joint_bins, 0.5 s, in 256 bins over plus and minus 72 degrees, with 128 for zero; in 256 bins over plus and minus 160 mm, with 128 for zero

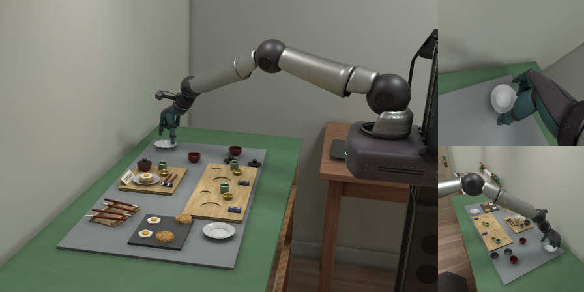R joints 16 79 -16 37 4 29 33, 783 -296 53, 10 10 -99, 67 -74 -1, 64, tips 15 -7 124, 15 100 125, 6 44 74, -10 40 66, -22 39 59. Torso joints 775. Base. Camera 211 1467 689, 20 -92 -34, -98 -22 3

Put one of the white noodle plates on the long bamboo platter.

128 129 128 126 128 128 128 170 128 128 128 128 128 128 128 128 128 128 128 128 128 128 128 128 128 128 128
